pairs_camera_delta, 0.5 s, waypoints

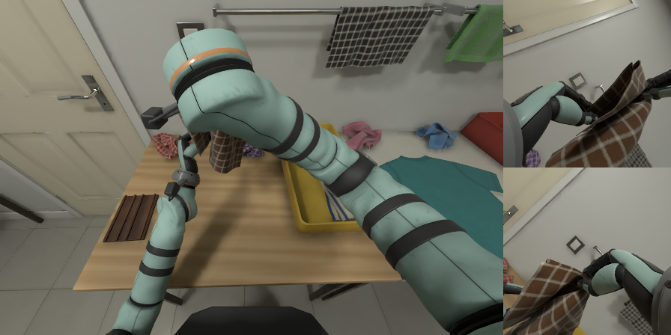R -77 -144 352, -10 13 99, -15 -98 11, 0, tips 14 35 103, 17 47 105, 5 44 104. L -104 -93 439, 75 -66 -4, 62 71 -34, 0, tips 13 -33 106, 18 -43 106, 3 -40 106. Base. Head 0 40. Camera 557, 0 -67 -74

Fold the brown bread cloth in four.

R: position x=+0 y=+0 z=+0 thumb thumb_x=+3 thumb_y=+30 thumb_z=-17 index index_x=-1 index_y=-23 index_z=-12 middle middle_x=-1 middle_y=-9 middle_z=-5 | L: position x=+0 y=+0 z=+0 grip=+1 thumb thumb_x=+5 thumb_y=-35 thumb_z=-22 index index_x=-4 index_y=+25 index_z=-14 middle middle_x=+2 middle_y=+13 middle_z=-9 | base forward=+0 left=+0 turn_left=+0.0
